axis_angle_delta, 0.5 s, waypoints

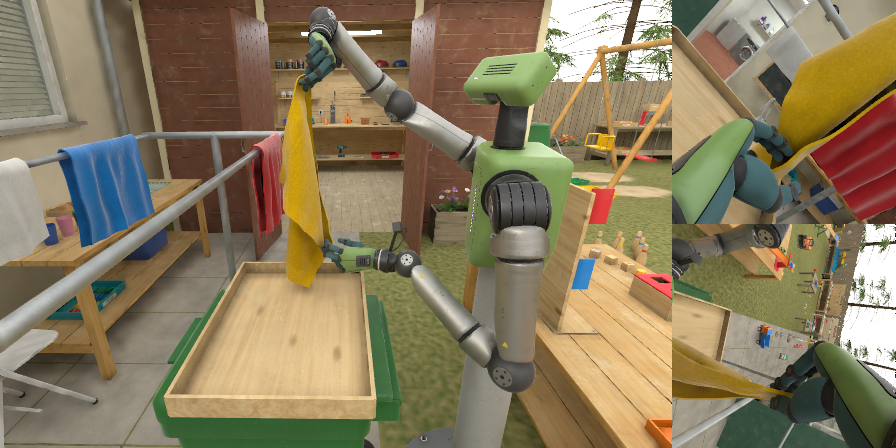R 546 105 1487, 47 58 -66, -84 53 -13, 0, tips 16 35 126, 25 49 125, 4 52 126, -10 43 56, -22 42 50. L 485 73 1052, 76 -65 1, -65 -76 0, 33, tips 15 -23 125, 24 -71 125, 6 -72 125, -10 -40 67, -21 -39 60. Camera 217 979 1473, 26 -90 -36, -96 -27 -1

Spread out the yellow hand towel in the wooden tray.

right position: 0.0 0.0 0.1; gripper: 0.0; thumb: 0.1 2.6 -0.9; index: -0.4 -1.1 -0.4; middle: 0.1 -1.0 -0.5; ring: 0.0 0.0 0.0; little: 0.0 0.0 0.0
left position: 0.0 0.0 0.0; gripper: 1.6; thumb: 0.0 -0.9 0.0; index: 0.0 1.0 0.0; middle: 0.0 0.7 0.0; ring: 0.0 0.0 0.0; little: 0.0 0.0 -0.1
